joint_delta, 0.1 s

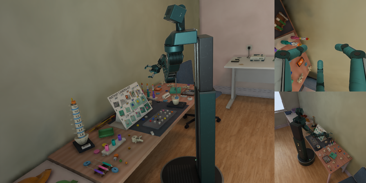R joints 83 43 84 37 -111 0, 300 -590 303, 65 -64 -41, -12 -62 78, 71, tips 0 -50 152, 48 28 152, -22 13 152. Torso joints 654. Base. Camera 183 1472 841, 12 -93 -33, -99 -9 -12

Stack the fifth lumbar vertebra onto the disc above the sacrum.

R500503502501496503501t500500500i501500500m500500500 T476 B500500500
